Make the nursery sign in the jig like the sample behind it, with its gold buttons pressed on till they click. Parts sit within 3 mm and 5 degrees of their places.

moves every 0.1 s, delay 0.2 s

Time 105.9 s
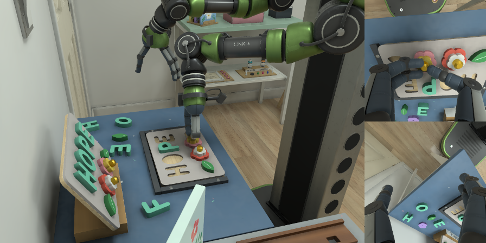C530 R483597503500600500590500457123t500429646i512569647m488570647e580538524 L511618435500600500507500400005t500512629i512489630m488490631e587539420

Rt500511500i500488500m500489500 Lt500507500i500493500m500493500
Rt500511500i500489500m500489500 Lt500509500i500491500m500491500
Rt500511500i500489500m500489500
Rt500501500i500499500m500499500
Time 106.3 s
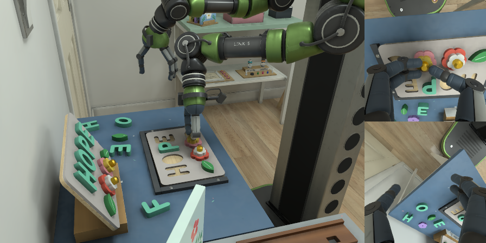C530 R483597503500600500590500457093t500444646i512554647m488554647e580537524 L511618435500600500507500400013t500516629i512485630m488486631e587539420

Rt500500499i500499500m500500499 Lm500498500
Rt500500499m500500499
Rt500505500i500496500m500496500
Rm500496500
Ri500498500
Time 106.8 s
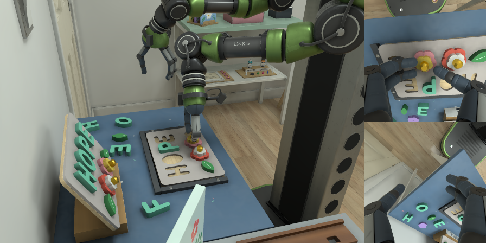C530 R483597503500600500590500457078t500452645i512547647m488547646e580537524 L511618435500600500507500400027t500523629i512479631m488479631e587539420

Rt500501500m500499500
Rt500503500i500498500m500498500
Rt500501500i500499500m500499500 L501499500
L501498500
Rt500499500 L501497500
L502488497
L504477493
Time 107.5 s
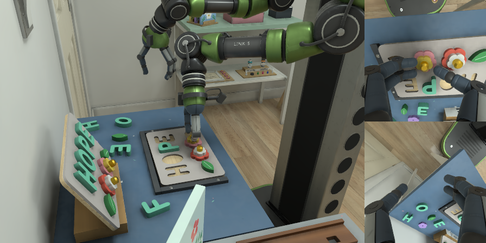C530 R483597503500600500590500457069t500457646i512543647m488543646e580538524 L511618435500600500507500400027t500523629i512479631m488479631e587539420

R498501490 L510472480
R495504476 L518474465500499500500
R490508459 L525480451
R487511447 L527484444
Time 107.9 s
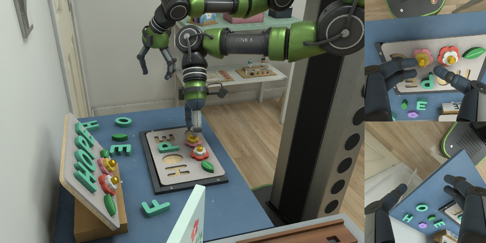C530 R483597502500600500590500457070t500456646i512543647m488543646e580538524 L512612433499600500507500400027t500523629i512479631m488479631e590540419

R485513440500499500500 L528486441500499500500
R484513437 L529487441
R484513436 L529487441499499500500
R484513436 L529487442
